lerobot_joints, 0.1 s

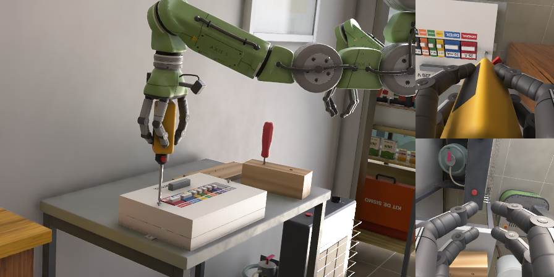R joints 26 -21 82 53 116 152 -100, 439 -371 1050, 0 0 -100, -98 -18 0, 14, tips 19 -15 146, 18 15 147, -18 15 147, -18 -16 147. L joints 34 0 74 37 126 143 4, 480 451 1059, 3 -3 -100, -6 100 -3, 19, tips 19 17 145, 18 -18 145, -18 -18 145, -18 18 145. Torso joints 829. Base. Camera -272 1338 1313, 57 -79 -21, -80 -59 8
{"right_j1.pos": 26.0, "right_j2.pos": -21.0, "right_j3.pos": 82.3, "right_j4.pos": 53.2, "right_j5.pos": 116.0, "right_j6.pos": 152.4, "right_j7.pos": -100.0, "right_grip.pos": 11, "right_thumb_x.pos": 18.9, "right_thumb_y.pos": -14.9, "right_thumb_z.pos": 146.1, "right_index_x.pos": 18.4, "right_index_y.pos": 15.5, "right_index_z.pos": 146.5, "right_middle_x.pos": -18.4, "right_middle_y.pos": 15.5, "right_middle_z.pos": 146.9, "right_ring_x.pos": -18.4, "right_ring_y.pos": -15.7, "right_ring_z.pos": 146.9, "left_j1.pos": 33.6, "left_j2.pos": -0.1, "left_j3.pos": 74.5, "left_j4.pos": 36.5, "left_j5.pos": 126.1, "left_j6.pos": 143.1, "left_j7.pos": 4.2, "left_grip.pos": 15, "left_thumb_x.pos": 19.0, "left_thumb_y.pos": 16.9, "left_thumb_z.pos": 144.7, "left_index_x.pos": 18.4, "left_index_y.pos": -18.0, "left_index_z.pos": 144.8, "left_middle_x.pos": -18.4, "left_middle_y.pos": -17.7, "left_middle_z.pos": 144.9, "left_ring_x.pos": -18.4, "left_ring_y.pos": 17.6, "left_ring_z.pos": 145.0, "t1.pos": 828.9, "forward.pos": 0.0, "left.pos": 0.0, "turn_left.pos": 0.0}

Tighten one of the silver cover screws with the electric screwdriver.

{"right_j1.pos": 26.0, "right_j2.pos": -21.0, "right_j3.pos": 82.3, "right_j4.pos": 53.2, "right_j5.pos": 116.0, "right_j6.pos": 152.4, "right_j7.pos": -100.0, "right_grip.pos": 11, "right_thumb_x.pos": 18.9, "right_thumb_y.pos": -14.9, "right_thumb_z.pos": 145.9, "right_index_x.pos": 18.4, "right_index_y.pos": 14.8, "right_index_z.pos": 146.3, "right_middle_x.pos": -18.4, "right_middle_y.pos": 15.9, "right_middle_z.pos": 146.6, "right_ring_x.pos": -18.4, "right_ring_y.pos": -15.5, "right_ring_z.pos": 146.9, "left_j1.pos": 33.6, "left_j2.pos": -0.3, "left_j3.pos": 74.1, "left_j4.pos": 37.0, "left_j5.pos": 126.4, "left_j6.pos": 142.8, "left_j7.pos": 4.5, "left_grip.pos": 3, "left_thumb_x.pos": 17.8, "left_thumb_y.pos": -10.0, "left_thumb_z.pos": 130.7, "left_index_x.pos": 20.4, "left_index_y.pos": 23.0, "left_index_z.pos": 118.8, "left_middle_x.pos": -16.4, "left_middle_y.pos": 23.3, "left_middle_z.pos": 119.9, "left_ring_x.pos": -16.4, "left_ring_y.pos": -24.4, "left_ring_z.pos": 118.1, "t1.pos": 829.0, "forward.pos": -0.1, "left.pos": 0.0, "turn_left.pos": 0.0}
